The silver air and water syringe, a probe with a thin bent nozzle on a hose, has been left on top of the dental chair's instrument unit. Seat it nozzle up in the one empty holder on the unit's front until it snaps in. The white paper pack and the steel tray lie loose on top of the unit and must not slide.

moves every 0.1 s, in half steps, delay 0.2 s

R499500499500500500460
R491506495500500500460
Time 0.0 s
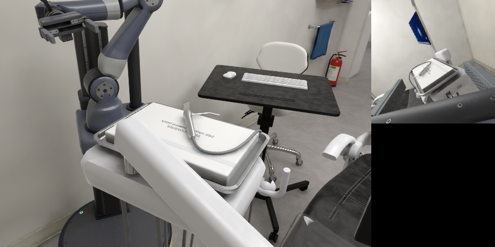C529 R427552457560506420420513441110e467536541

R478516486503498500460
R466528472506496500460
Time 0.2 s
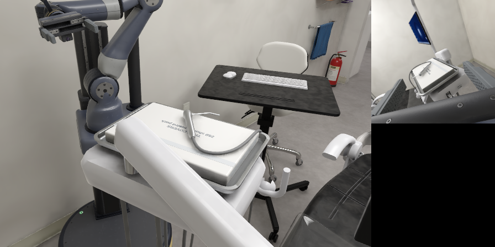C529 R427553457560506420420513441099e466536541

R452540460507496501460
R458548444507498501463
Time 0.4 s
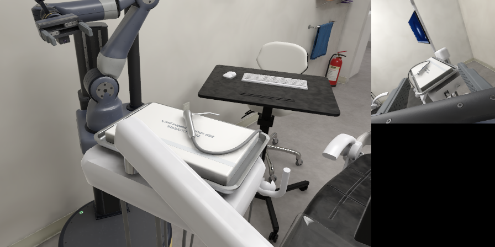C529 R423556454561508421421514440081e460532539

R473552425507498501500
R505544419507502504500
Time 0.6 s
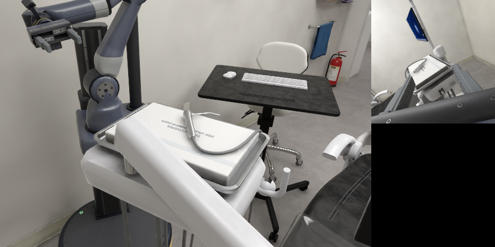C529 R419560450562510422422515439067e456530538

R532534419505506507500
R554522427503510508500
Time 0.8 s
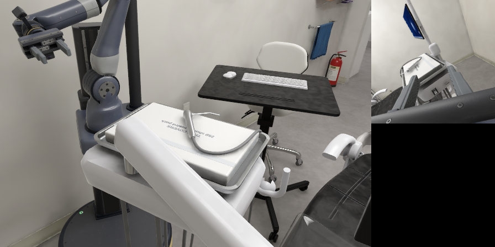C529 R418565442563512423422516439049e445526535

R563516435503512505500
R565508445502512504500
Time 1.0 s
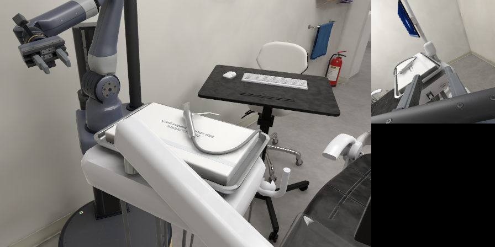C529 R422569433560516422420515441044e439525536

R565506451502512504500
R567504458502512504500
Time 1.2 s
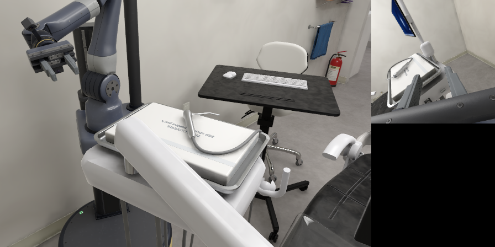C529 R430571426557518420418514445044e436525539

R567502466500512503500
R568500472500514503500
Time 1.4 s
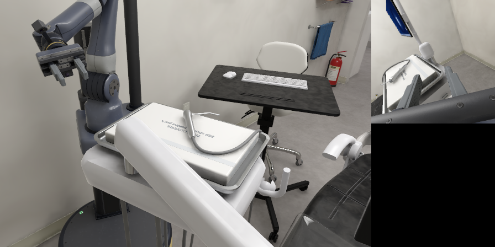C529 R439572420552520417415512449044e430525543

R568502475503514503500
R567502479504512504500
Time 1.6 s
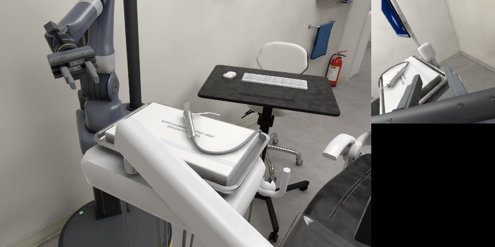C529 R444572417549521415413512452044e428525543

R568502483506512505500
R571502486509514505500
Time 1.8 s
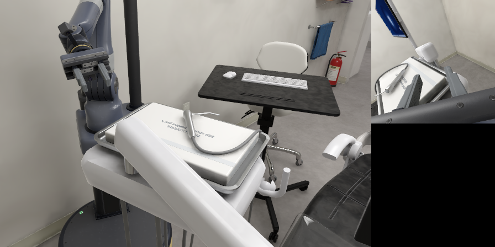C529 R454573414543524413410510458044e421525542

R573502490509514505500
R572504494512514505500
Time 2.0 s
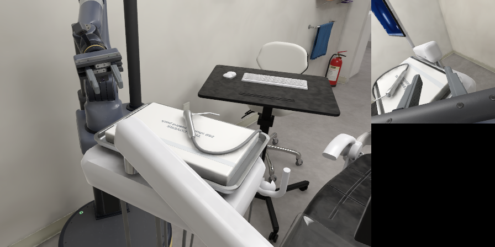C529 R462573412538527412408509463044e418524539

R573506496515514508500
R577508501519514509500
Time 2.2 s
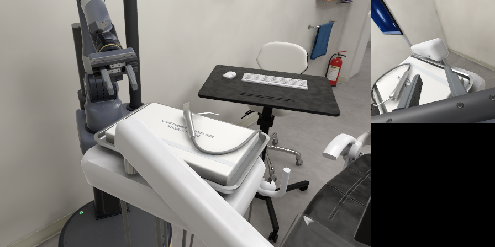C529 R468573411534530411406509467044e417524537

R580508504520514510500
R578508508522514511500
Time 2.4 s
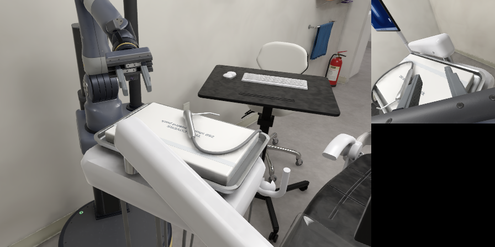C529 R476574411528537411404508473044e416523532

R574508510522514511500
R563506510519512509500
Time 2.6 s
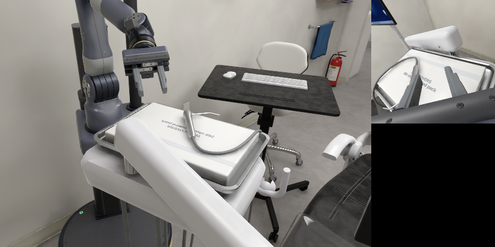C529 R488575412520547414402505480044e421522522

R550506510516510506500
R537504509512508505500
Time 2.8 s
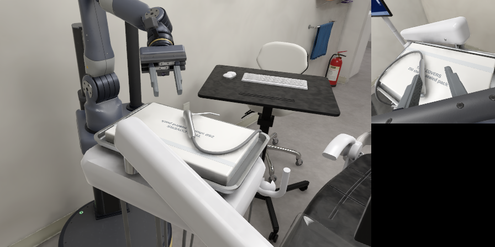C529 R495576413514554417401502485044e426522517

R526502507507504504500
R513500503506502502500
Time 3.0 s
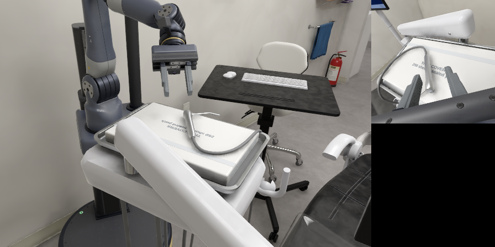C529 R500577414510558419401501489044e430522514

R504500501
hold
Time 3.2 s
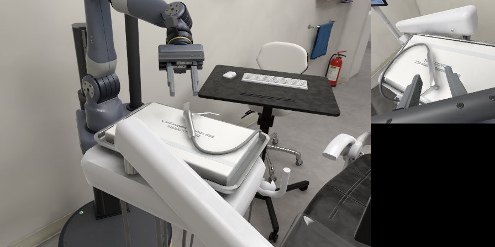C529 R502577415509560420401500489044e431523514

hold
hold
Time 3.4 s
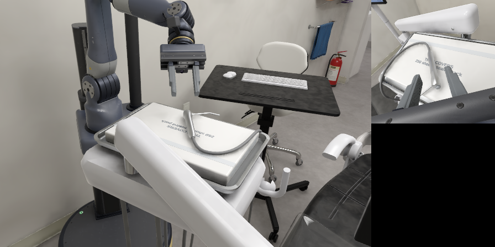C529 R502577415508560421401500489044e432523513

hold
R497498500
R496498499
hold
R497498500
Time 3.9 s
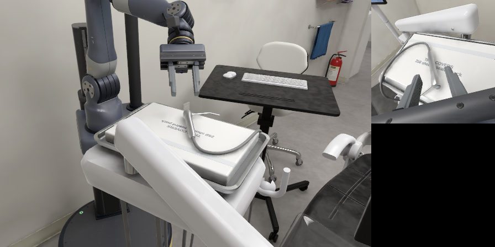C529 R502577415508560421401500489044e432523513

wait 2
R501512496
R508532488
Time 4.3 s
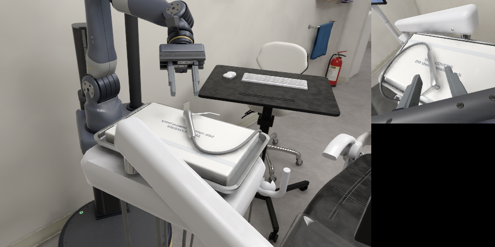C529 R502577415508560421401500489044e431523513

R509546484
R507548483
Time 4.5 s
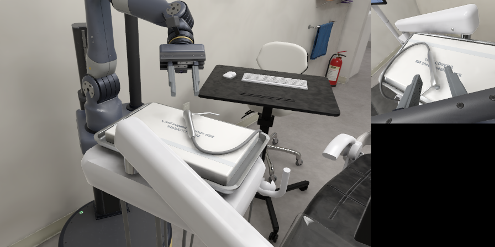C529 R502579414508560421401500489044e433523512

R503538484
R501528490
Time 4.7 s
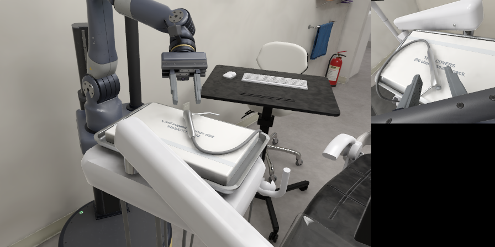C529 R503583413508560421401500489044e434523511

R497516495
R497506497
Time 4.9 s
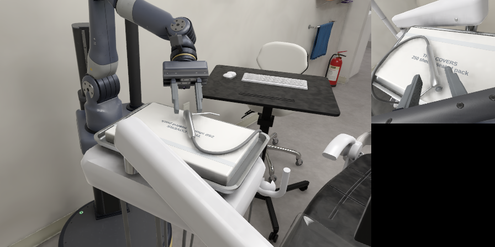C529 R504588411508560421401500489044e437524508

hold
hold
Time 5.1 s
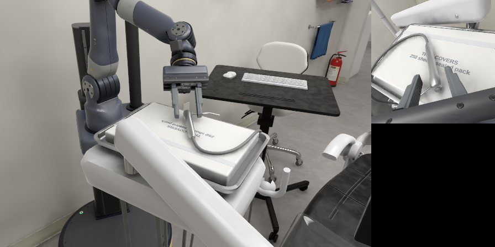C529 R504590410508560421401500489044e438524508

R499498501499500499460
R499498501499500499460
R497498500500500500460
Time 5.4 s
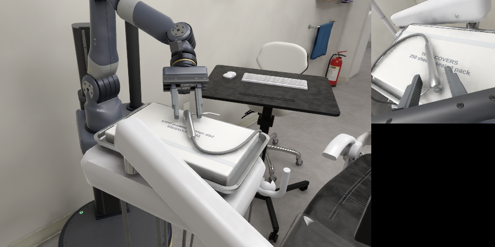C529 R504590410508560421401500489044e438524508

hold
hold
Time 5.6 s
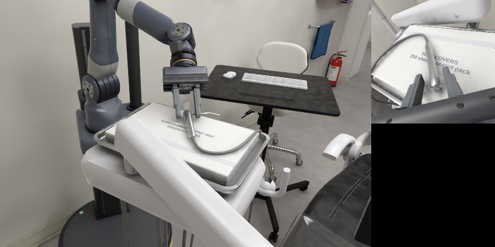C529 R504590410509560420401500489027e437524508

hold
R497498500
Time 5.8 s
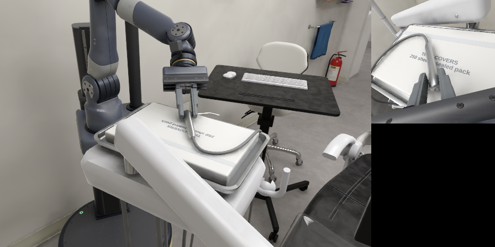C529 R504590410509560421401500489021e437524508

R497490500
R497476500
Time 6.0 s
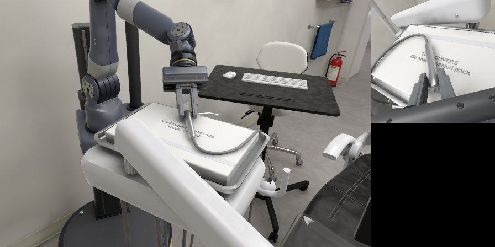C529 R504590410509560421401500489021e437524508

R507458501497496503500
R520444499496488510500
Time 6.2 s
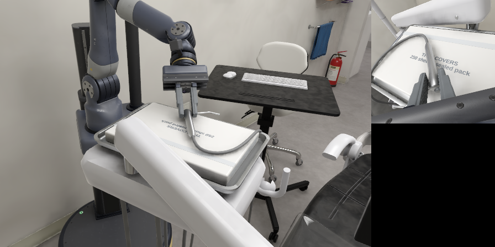C529 R504588410508560421401500489021e437524508

R530438500493480517500
R537440501491476522500
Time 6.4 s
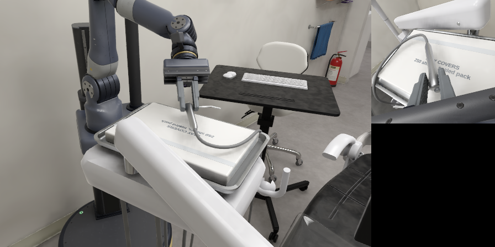C529 R505583410509559420401498487021e437524509

R537452503492474525500
R533464505493474526500
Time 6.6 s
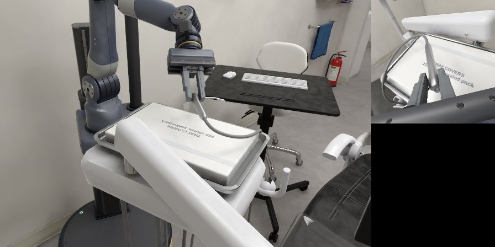C529 R510575410512558419404488477021e437524509

R529472507493474526500
R530476508493474526500
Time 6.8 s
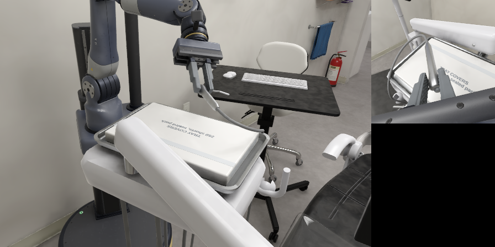C529 R514571410514557419408478468021e438524509

R530482508493474526500
R529486510495474527500
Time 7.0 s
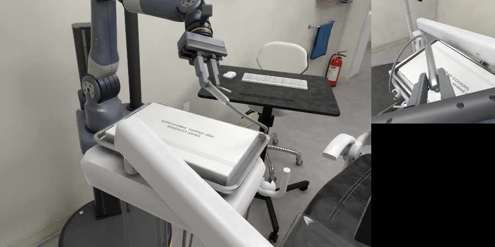C529 R517569411516557419413470461021e439524509

R530490511495474527500
R530492511493474526500
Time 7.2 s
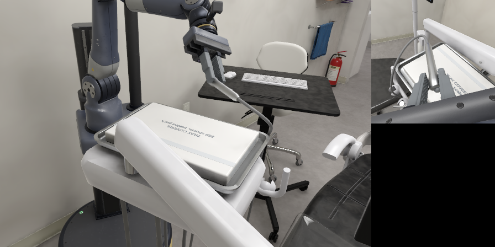C529 R520568412518557420420461454021e440524508

R530494511494474524500
R530496511496474526500
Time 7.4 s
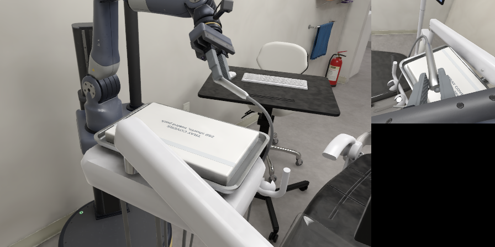C529 R525567413521557421433450446021e442525507

R529500512495474527500
R529502512493474526500
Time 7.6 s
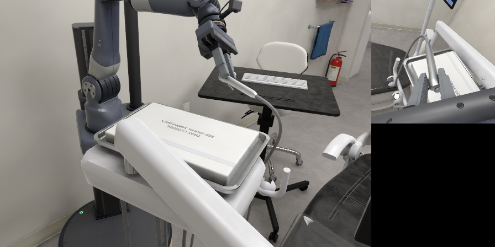C529 R528567415523559422444443440021e444525507

R529504512494474524500
R532506512496474526500
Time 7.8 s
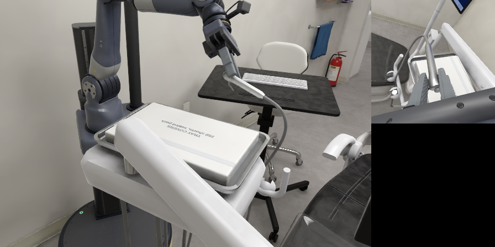C529 R531567416524559423453437438021e444525506

R530506511496474526500
R529508512494474524500
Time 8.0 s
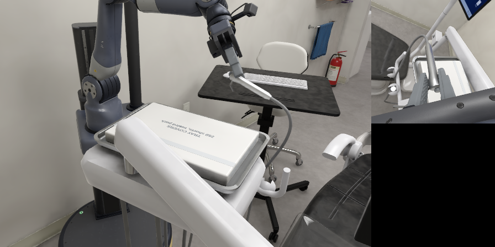C529 R535567417526560424466432435021e446526506

R528512511493474526500
R529512512493474526500
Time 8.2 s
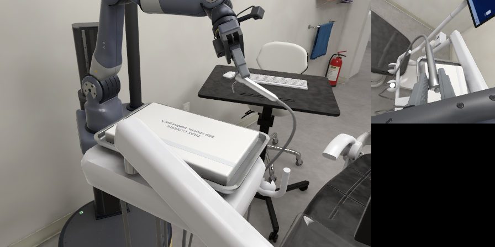C529 R539569418527562426483428433021e449527505

R529516512495474527500
R528516511496474526500
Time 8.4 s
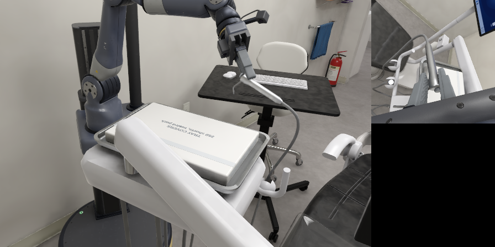C529 R542570419528563427494425434021e450527504

R526518510496474526500
R526520510496474526500
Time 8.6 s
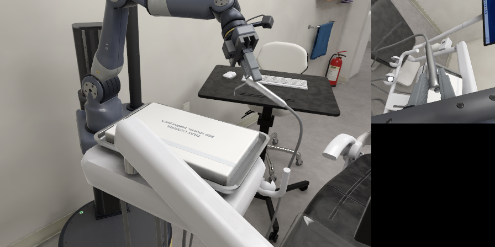C529 R545572421529564429508424435021e453528504

R525522508494474524500
R523522507494474524500
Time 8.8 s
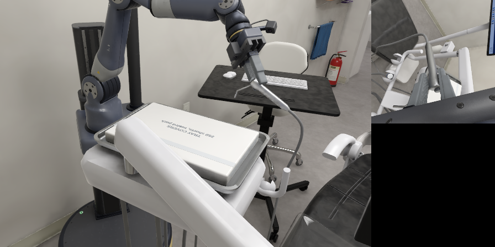C529 R548574422529566431522425438021e455529503

R523524507495474527500
R522526506495474527500
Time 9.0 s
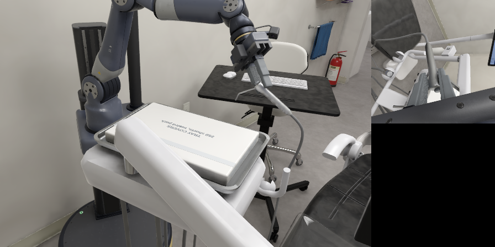C529 R551577423529568432535427442021e458531502

R522528506496474526500
R520528504494474524500
